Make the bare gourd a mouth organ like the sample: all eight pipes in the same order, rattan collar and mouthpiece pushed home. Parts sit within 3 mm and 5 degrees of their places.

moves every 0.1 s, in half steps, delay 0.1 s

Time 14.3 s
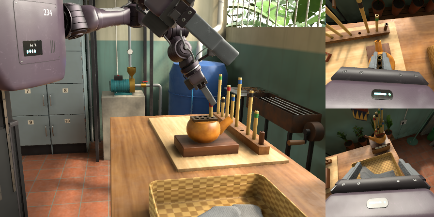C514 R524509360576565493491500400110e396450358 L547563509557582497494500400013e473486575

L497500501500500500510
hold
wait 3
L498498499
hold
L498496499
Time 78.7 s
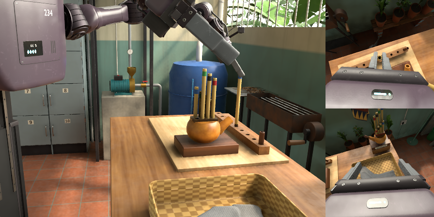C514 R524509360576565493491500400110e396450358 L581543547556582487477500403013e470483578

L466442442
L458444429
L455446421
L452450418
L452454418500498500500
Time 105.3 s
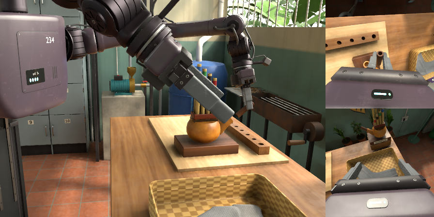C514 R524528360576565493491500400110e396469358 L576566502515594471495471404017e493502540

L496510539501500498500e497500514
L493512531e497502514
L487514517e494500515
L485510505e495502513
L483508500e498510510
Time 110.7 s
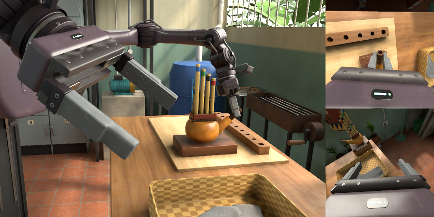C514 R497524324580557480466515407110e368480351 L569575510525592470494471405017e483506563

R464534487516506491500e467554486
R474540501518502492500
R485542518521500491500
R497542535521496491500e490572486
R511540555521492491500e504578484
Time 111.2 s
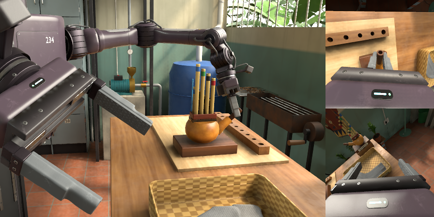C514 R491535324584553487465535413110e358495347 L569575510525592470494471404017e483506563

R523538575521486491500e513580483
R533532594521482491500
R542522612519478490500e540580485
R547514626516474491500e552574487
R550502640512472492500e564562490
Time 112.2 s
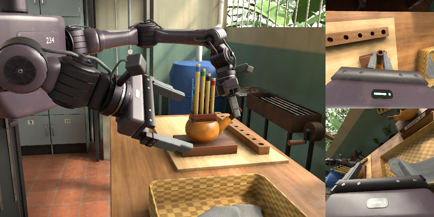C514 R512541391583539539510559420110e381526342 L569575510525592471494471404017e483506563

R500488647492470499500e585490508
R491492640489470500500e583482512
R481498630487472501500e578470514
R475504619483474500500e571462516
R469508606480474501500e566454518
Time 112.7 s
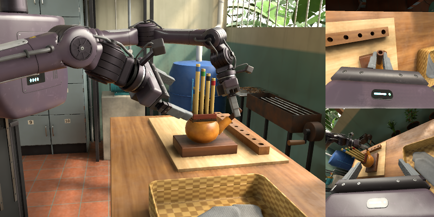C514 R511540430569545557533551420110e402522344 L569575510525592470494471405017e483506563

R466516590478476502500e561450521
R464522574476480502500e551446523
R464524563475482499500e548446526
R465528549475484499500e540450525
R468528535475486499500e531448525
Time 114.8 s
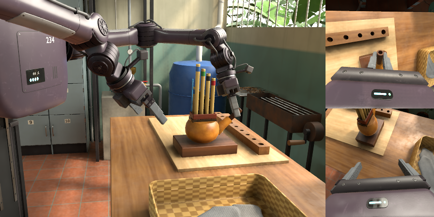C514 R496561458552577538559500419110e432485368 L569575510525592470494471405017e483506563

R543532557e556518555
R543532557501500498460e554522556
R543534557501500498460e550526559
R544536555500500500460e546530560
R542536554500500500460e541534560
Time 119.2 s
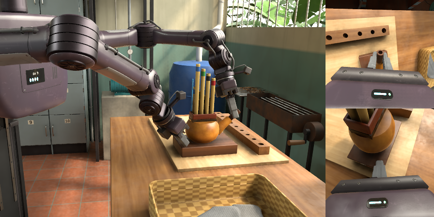C514 R522594490552576539560500420000e456507402 L567576510526592471495471404017e483506563

hold
hold
hold
hold
hold
hold
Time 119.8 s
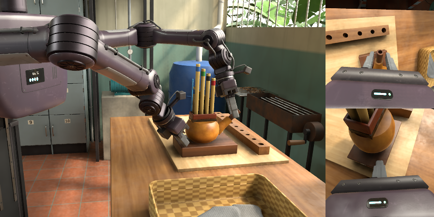C514 R522594490552576539560500420000e456507403 L567576510525592471495471404034e483506563

L499502502
hold
L500500500
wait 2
R496490499 L506474507
R493468495 L515446516501502498540
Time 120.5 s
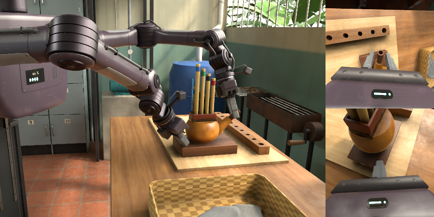C514 R522594490552576539560500420000e456507403 L567576510525592471495471404034e483506563

R483448483e491468478 L514428531504510491540
R466444466500500500540e484462458 L507426545508518479540
R454444451500500500540e476458444 L494440566513526471540
R449448442500500500540e470460438 L483458579516530468540
R448452438500500500540e463464433 L479474586517532466540
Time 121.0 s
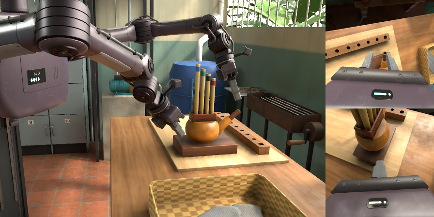C514 R516582484552577539560500420000e452498393 L571560521534590472479479405046e478502569

R448454438500500500540e459470433 L475482583514530467530
R449456436500500500540e454472434 L477486568512524474500
R450458439502500501535e450474439 L480490548508516484500
R458466448 L489494524503508493500
R468476460 L495496507501502498500
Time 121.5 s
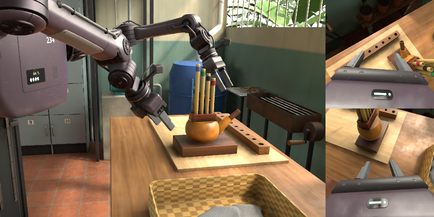C514 R501569465552576539560500420069e437488372 L565555542550582473453500412090e460508586

R483486477
L497500501
L497500501
hold
hold
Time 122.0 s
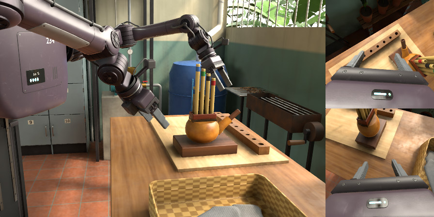C514 R498566461551576539560501420070e434487369 L565555543550582473452500412090e460508586

hold
L495496496
R497500497 L495494496
hold
hold
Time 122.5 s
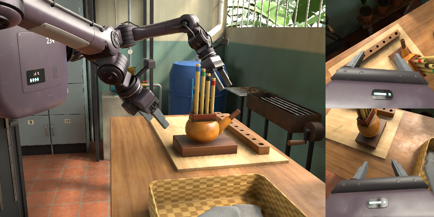C514 R498566461551576539560501420070e434487369 L564555542550582473452500412090e460508586

hold
hold
hold
hold
L496498499
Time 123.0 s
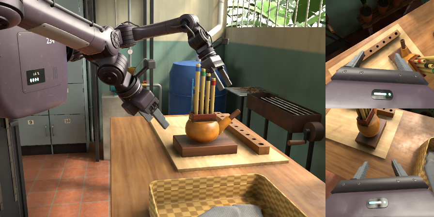C514 R498566461551576539560501420070e434487369 L564555542550582473452500412090e460508586

hold
hold
hold
hold
hold
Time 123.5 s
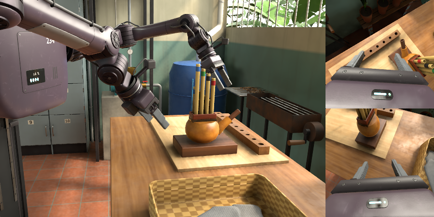C514 R498566461551576539560501420070e434487369 L564555542550582473452500412090e460508586

done
